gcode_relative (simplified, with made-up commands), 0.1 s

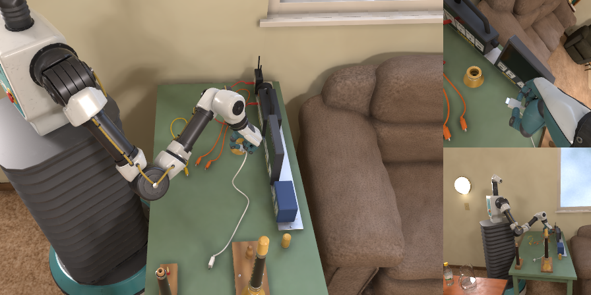R 408 -399 907, -26 11 -96, 81 -51 -28, 7, tips 18 32 106, 19 63 107, 6 45 62, -10 42 56, -22 42 51. Base. Camera -209 -996 1922, 43 48 -76, 76 -65 1

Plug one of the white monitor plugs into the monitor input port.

G91 G1 X1.4 Y1.1 Z-3.0 A-0.2 B-1.4 C-6.0 S0.0
